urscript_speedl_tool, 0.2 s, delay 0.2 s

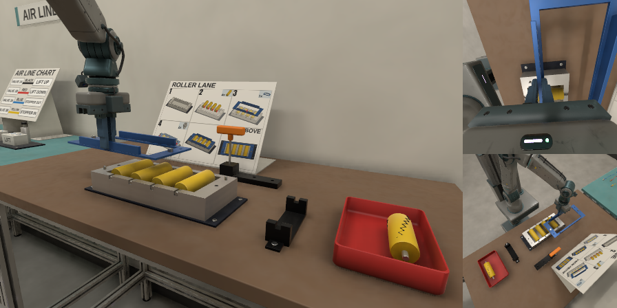R -296 134 636, -1 100 0, 46 0 89, 8. Base. Camera 239, 1 24 97, 100 -2 0

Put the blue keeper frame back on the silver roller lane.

speedl(in_tool([-0.222, -0.071, 0.006, 0.00, 0.00, 0.00]), a=5)
rq_move(255)
set_base([0.000, 0.000, 0.00])
